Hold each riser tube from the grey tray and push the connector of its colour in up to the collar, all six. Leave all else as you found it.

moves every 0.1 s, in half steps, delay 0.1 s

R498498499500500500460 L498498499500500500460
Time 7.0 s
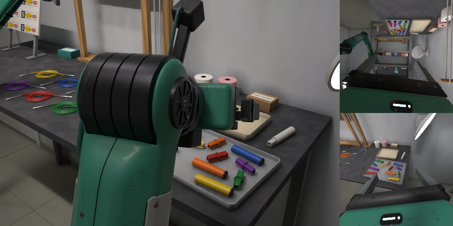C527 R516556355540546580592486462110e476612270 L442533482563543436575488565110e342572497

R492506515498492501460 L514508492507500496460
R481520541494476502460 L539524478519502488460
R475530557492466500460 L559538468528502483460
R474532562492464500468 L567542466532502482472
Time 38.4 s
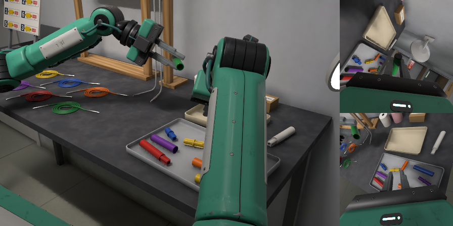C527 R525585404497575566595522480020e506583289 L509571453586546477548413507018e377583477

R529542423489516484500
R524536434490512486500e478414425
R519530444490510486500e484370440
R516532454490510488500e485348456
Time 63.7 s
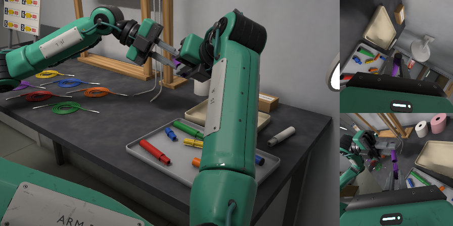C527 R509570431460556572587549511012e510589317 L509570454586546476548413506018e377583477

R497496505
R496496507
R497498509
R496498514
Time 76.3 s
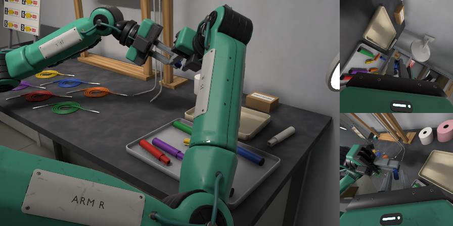C527 R507570448459556572587549511026e507593337 L509571454586545476548413506012e377583477

R540492438505488490500
R551514433510480485500
R555538434511476480500
R556548435510474478500
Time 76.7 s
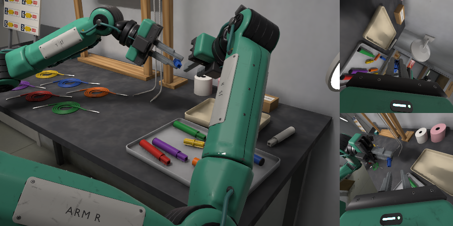C527 R516571435456556570589541523026e509592328 L509571454586545476548413506012e377583477

R556552435510474478503
R557552437510474478500
R557552437510474478500e496506478
R556552435510474478500 Le505504494
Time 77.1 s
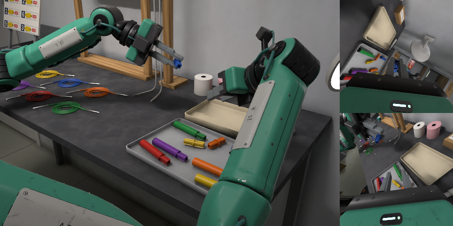C527 R529583422452558566587524543029e508593318 L509571454586545476548413506012e377583477

R555554438510474478500
R555556438510474478500
R545554447509476481500
R531552464508480483500
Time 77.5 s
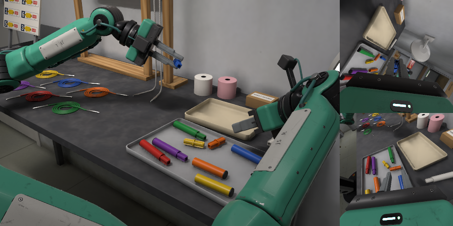C527 R542595408449560561579507560029e507593313 L509571454586545476548413506012e377584477

R515540481505486488500
R504520493
hold
hold
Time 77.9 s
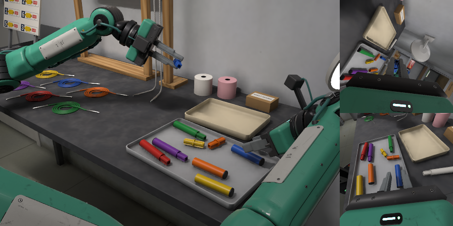C527 R545602404447562558574500567029e507593312 L509571454586545476548413506012e377584477

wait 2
R499508502499502498500
R499522502
R499530502500502500500
R498530501
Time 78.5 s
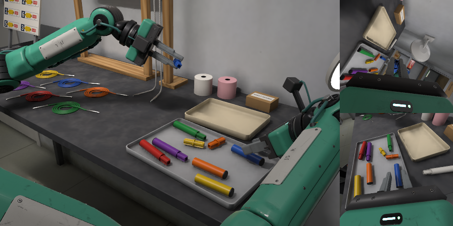C527 R545605405448563558575500566029e507594312 L509571454586545476548413506012e377583477

R498520499
R498510499
R498502501
hold
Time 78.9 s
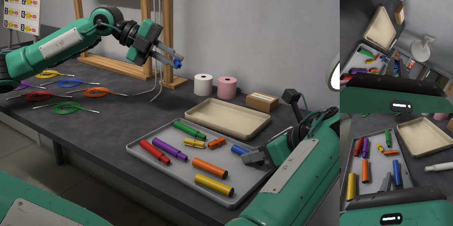C527 R545610405448562559575500566029e506596312 L509571454586545476548413506012e377583477

hold
R498496499500500500471
hold
hold
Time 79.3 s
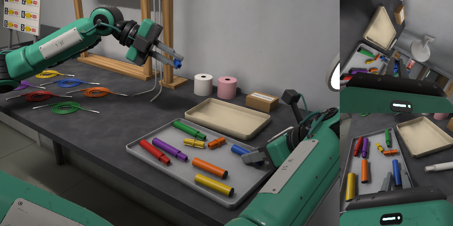C527 R545610405448562559575500566018e506596312 L509571454586545476548413506012e377583477

hold
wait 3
R496482499
R494464500500502500500
R481440508498508507500
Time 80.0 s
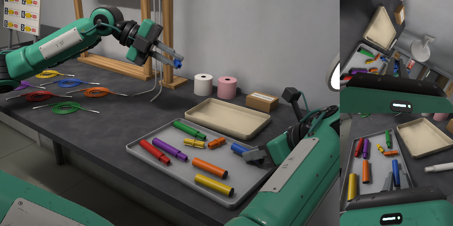C527 R545608405448562559575500566018e506596312 L509571454586545476548413506012e377583477

R465426517494518514500
R450422523491524519500e499500498
R441428526490526524500
R433434528491526526500
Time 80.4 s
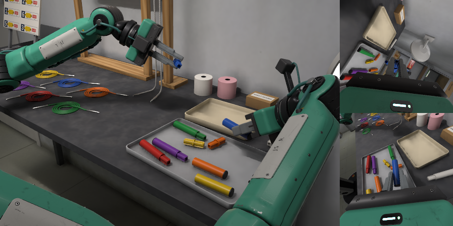C527 R537593409451560563583512554018e507594310 L509571454586545476548412506012e377583477

R429438529490528524500
R429438529490528524500
R430440531490528524500
R429442536490528524500 L498496492
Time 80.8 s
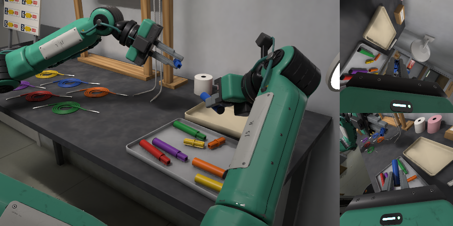C527 R523580415454557569589531534018e506594308 L509571454586545476548413506012e377583477

R432444539490526524500 L498496486
R445456546492522521500e505500538 L499498484
R462472549492518517500 L500498485
R481486533497512509500
